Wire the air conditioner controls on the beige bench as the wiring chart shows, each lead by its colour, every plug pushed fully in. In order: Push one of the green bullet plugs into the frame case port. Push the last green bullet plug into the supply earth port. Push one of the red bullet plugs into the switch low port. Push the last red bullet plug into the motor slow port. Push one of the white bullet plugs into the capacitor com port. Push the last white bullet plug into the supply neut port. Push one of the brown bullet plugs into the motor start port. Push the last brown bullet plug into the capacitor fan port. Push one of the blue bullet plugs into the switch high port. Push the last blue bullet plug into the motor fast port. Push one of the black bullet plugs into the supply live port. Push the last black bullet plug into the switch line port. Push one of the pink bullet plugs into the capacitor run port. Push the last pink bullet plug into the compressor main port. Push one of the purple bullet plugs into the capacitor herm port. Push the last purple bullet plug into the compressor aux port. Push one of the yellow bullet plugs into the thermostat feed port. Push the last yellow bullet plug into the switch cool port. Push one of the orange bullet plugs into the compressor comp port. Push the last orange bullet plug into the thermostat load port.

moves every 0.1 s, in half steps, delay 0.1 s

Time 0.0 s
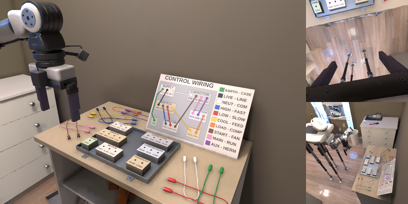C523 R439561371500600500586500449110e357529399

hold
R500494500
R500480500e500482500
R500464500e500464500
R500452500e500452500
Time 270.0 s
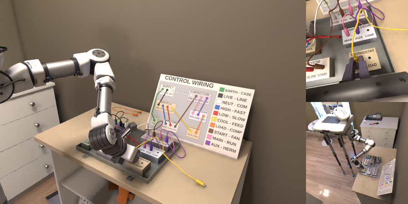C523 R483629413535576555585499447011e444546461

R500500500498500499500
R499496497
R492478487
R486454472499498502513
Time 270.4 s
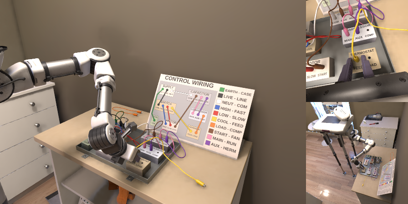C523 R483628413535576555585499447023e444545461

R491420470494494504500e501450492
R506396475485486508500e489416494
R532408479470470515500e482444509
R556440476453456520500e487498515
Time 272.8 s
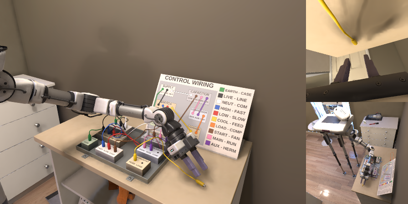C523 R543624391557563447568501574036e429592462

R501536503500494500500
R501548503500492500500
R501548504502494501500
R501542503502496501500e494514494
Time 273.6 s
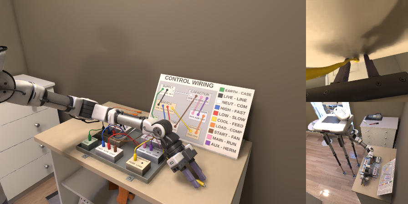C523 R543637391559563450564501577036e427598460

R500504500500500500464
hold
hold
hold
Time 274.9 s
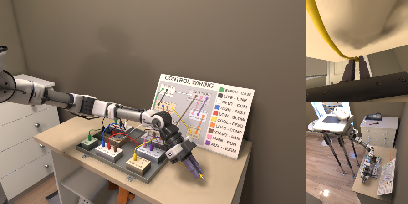C523 R540627394556567451566501576012e427593464

R420396550530526531500e509390543
R417398555534528530500e508390534
R413404558539530530500e506388525
R405418565544536532500e499390521
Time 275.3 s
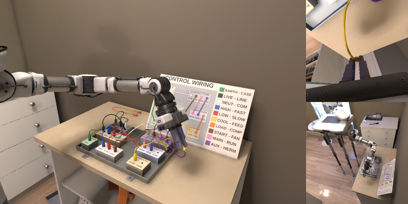C523 R522603405531587461579499561012e428565475

R393434574551540532500e495394515
R386458584558542530500e485404514
R382476589565542528500e474404515
R380490595568544525500e460388514
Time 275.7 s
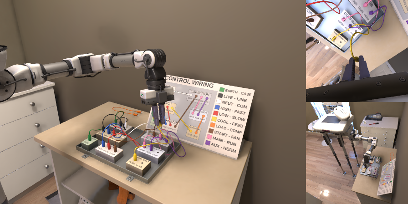C523 R500592421505600492593498536012e424545478

R382494596570544519500e449388513
R384502596570544513500e441410512
R391512593567542507500e442434510
R408544579558534504500e453466514
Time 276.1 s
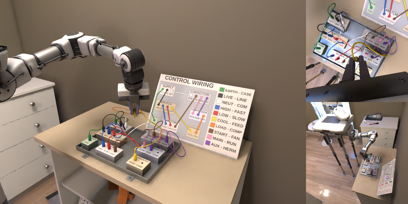C523 R476591440501591541600498504012e412526482

R429578561544526500500e477502511
R456602538525516500500e501530509
R477608518e515548507
R490590505e517550506
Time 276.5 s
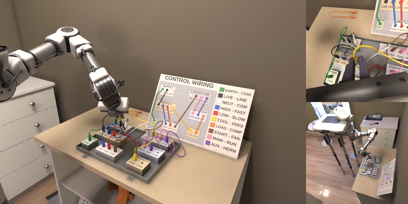C523 R464605451509578563599499488012e410528483

R495562503e511538504
R496532499e506518502
hold
R500500500
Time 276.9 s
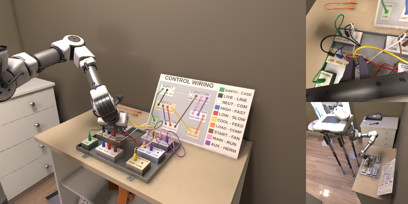C523 R463620452509577563599499488012e413536484

hold
hold
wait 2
R501512503
R501522503
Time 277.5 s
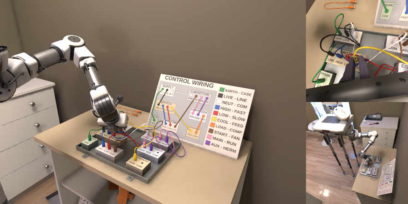C523 R463619452509578563599499488012e413536484

R501528503
R500526500
R499516497
R496506492
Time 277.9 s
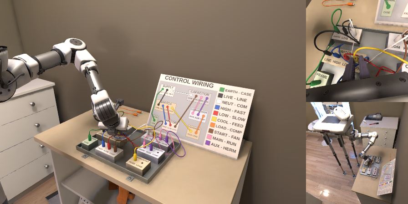C523 R463625452508578563599499488012e414540484

R496502488
R496502486
R497500491
R499500497
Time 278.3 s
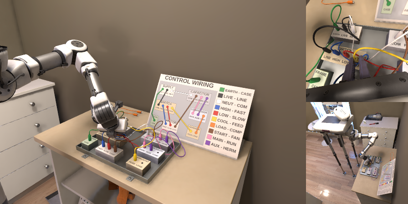C523 R462625450509577563599499488012e415541483

R502498507e498490499
R504498512
R505498510
R504498508
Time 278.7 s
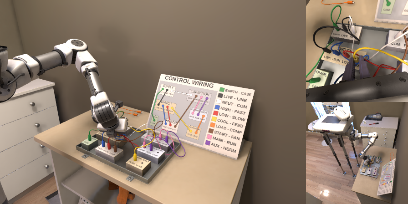C523 R462625451508578562599499488012e414539483

hold
hold
hold
R498496499
R497494497
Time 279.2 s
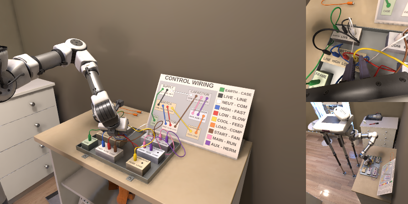C523 R463625452508578562599499488012e414539484

R492496493
R489500488
R492506491
R497508497
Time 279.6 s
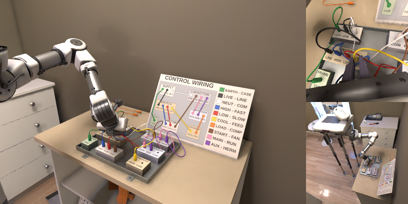C523 R461624450509578563599499488012e414540484

R503506503
R506504506
R510502514
R513500519e493492502
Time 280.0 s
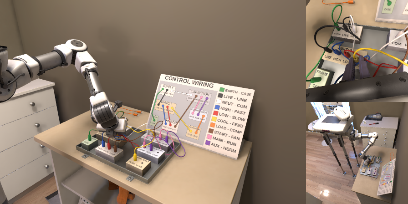C523 R462625451508578563599499488012e414540484

R515500520e492490504
R515500518e495492503
R509500511
R503500505501500498500
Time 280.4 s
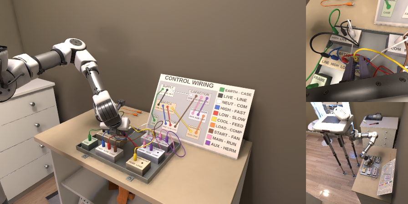C523 R464625455508578562599499488012e413539484

R496498494
R492496487
R490496484
R491498489
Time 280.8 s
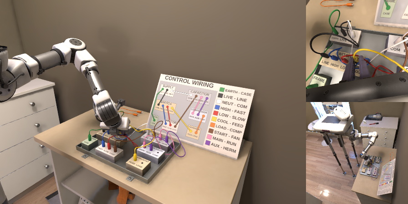C523 R464624453509577563599498488012e413539484

R494498494
hold
hold
hold
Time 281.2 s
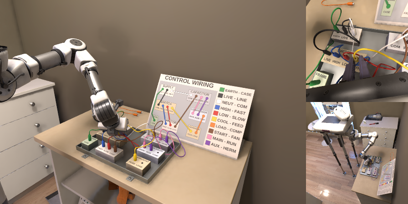C523 R463624452509577563599498488012e413539484

R508502501
R515502501
R511506499
R504508499
R501506498
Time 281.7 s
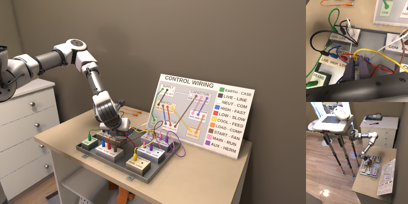C523 R465625452509577563599498488012e415540483

R497502495
R493500489e508496494
R489500484
R486500479
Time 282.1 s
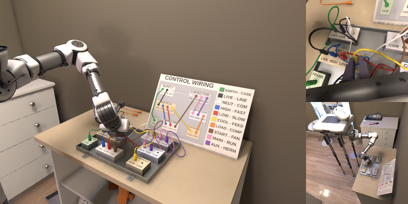C523 R464625451509577563599498488012e416540483

R486500479
R489502484
R493502489
R496500492
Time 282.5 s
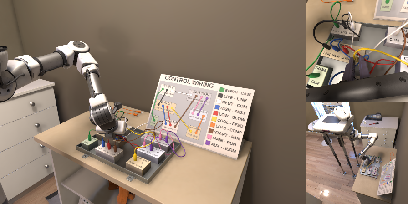C523 R461626447509577563599498488012e417541482

hold
hold
hold
R502500507
R504500512
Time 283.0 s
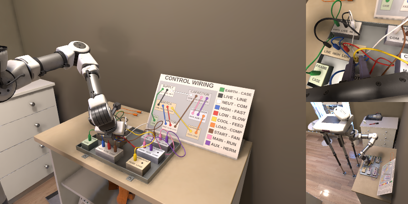C523 R461625446509578563599498488012e417541482

R506498519
R506498521
R506498521
R505500516e493490502
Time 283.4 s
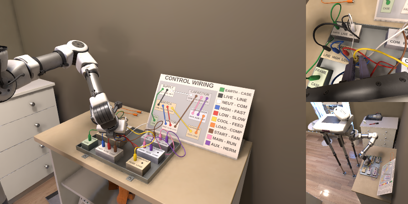C523 R462625450509578563599498488012e415541483

R505500510
hold
hold
hold
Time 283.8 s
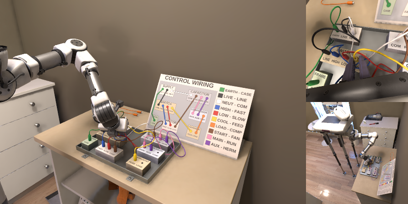C523 R463625452509578563599498488012e414539484

R497500491
R494500479
R492500474
R491502476
R490502478
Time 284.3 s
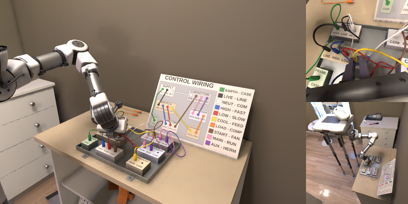C523 R462625448509577563599498488012e416541483

R491500482
R495494490
R497488497e501486498
R499472502
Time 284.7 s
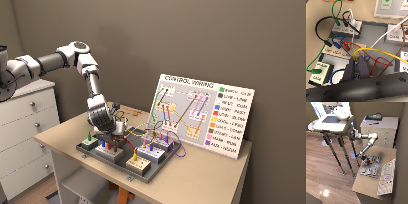C523 R460625445509578563599498488012e418542482

R503458505
R508466520
R514484534
R518500546e477484507
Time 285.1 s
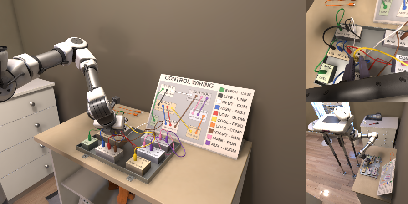C523 R461618448509577563599498488012e413537483

R521508545
R513522530
R504536512
R502534501
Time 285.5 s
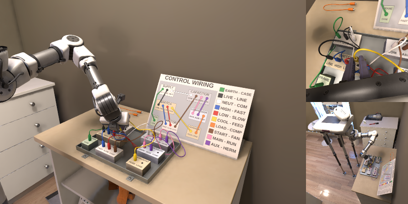C523 R464620455509577563599498488012e411536484

R499522497
R496510492
R492504487
R492500485
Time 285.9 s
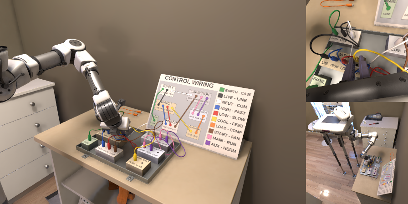C523 R464625454509577563599498488012e413540484

R492500487e508496496
hold
hold
hold
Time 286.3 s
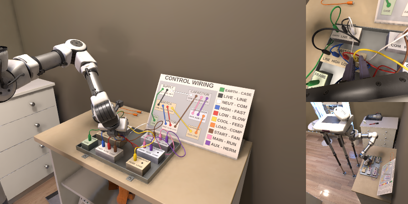C523 R463625452509577563599498488012e414540484

R500502500
R500506500
R500512500
R500518500
R502526501
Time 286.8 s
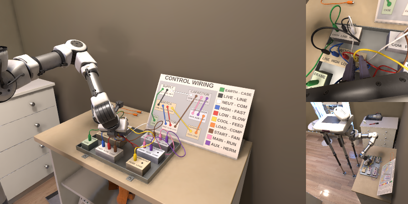C523 R463626452509577563599498488012e414540484

R501528503
R501526503
hold
hold
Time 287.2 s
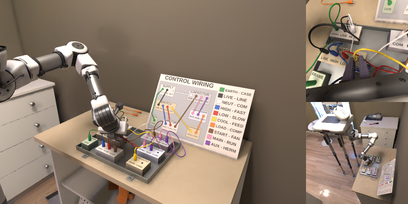C523 R463628452509576565599498488012e415543483

hold
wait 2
R501520503489500503500
R501520503482500503500
R501520504478500503500
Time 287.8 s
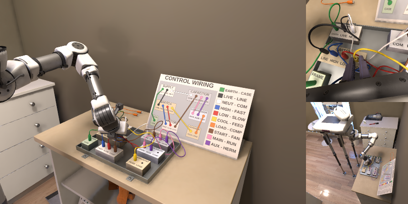C523 R463628452508578562599499488012e413542485

R501520504478502501500e463500515
R501520503485502501500
R501520503
hold
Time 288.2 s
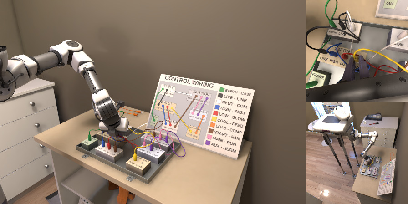C523 R463628453508584554599498488012e408541486

hold
R502520501502500501500
R502520501509500499500
R500520500513500498500
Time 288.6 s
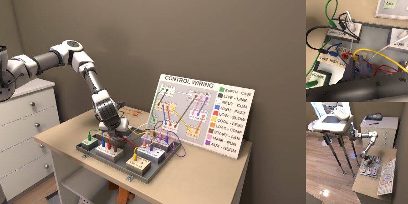C523 R463628452508581558599499488012e411542485

R501520498511500497500
R502520501506500500500
R502520501
hold
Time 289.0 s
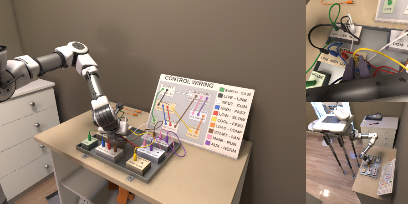C523 R463628452509576565599499488012e415543483

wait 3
R500510500498500499500
R500502500500500500512e503492499
R500500500
hold
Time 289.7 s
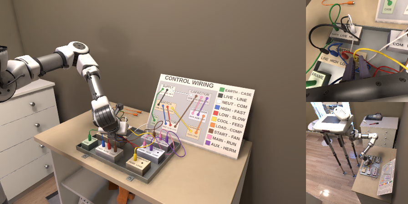C523 R463628452508575565599499488017e416542483

hold
hold
R501500498
R501496498
R500490500
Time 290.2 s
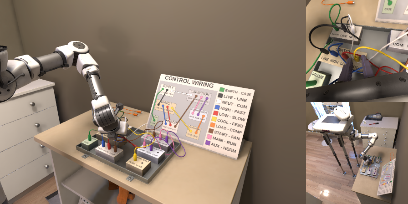C523 R463628452508576565599499488023e416541483

R500484500
R500480500
R500480500
R500488500
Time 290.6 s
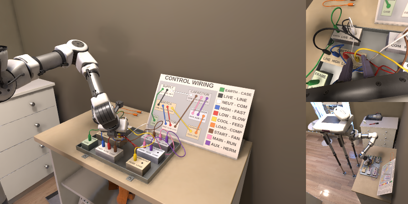C523 R463624452509576565599499488024e415539483

R500496500
hold
hold
R503502505494512500500
R505504510485524501500
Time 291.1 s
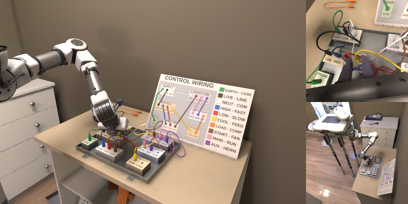C523 R463623452509576564599499487024e413539484

R504504512482530504500e441472520
R505504510481530506495
R507506511481530506500
R505510510481528506500
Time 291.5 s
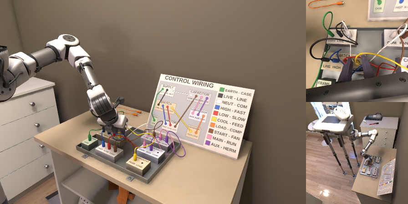C523 R464623454518583553595499470024e404535487

R503518509486522504500
R503524509493514502500
R504518506496506501500
R501508503
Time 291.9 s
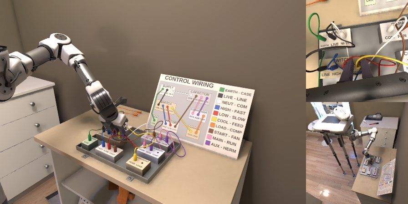C523 R465627456523588542589498455019e395534490

Re505494497
hold
hold
R504504506
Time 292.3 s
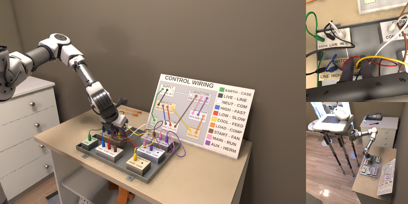C523 R465627456523588541589498454019e395534490

R507506511
R506510508
R503512503
R499510497
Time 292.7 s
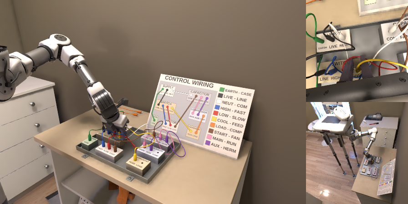C523 R466629457523588541589498454019e395536490

R494504492
R492504485499500502500e512498496
R492502480
R489502477
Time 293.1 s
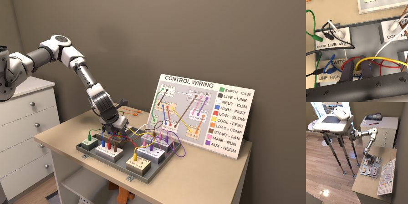C523 R465629456522588541589499455019e396536490

R489502477
R492502485500500500500
hold
hold
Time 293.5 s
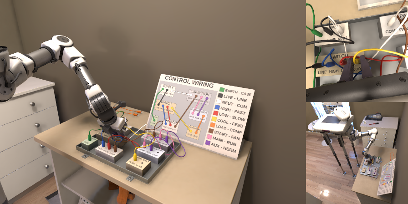C523 R463629453522588541589499455018e397536489

hold
hold
hold
hold
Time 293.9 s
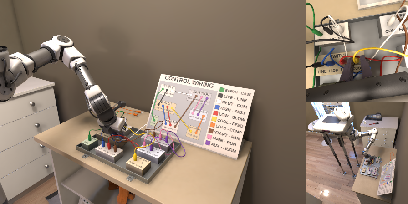C523 R463629453523588541589499455018e397536489

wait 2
R498494499
R498488499499500502482
R500488500500500500500
hold
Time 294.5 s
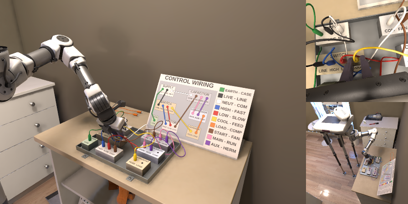C523 R463628452522588541589499454019e397535489

hold
hold
hold
hold
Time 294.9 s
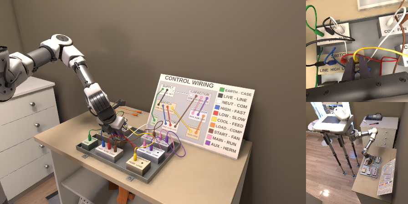C523 R463628452522588541589499455012e396535489

hold
R500506500
R500510500
R500518500
R500522500
R500520500
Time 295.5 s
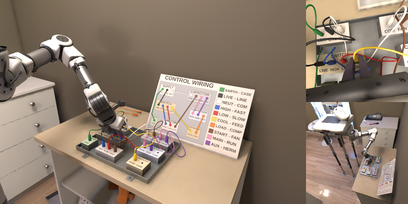C523 R463628452523588542589499455012e397536489

hold
hold
R500510500497500501500e503498499
R500502500500500500511
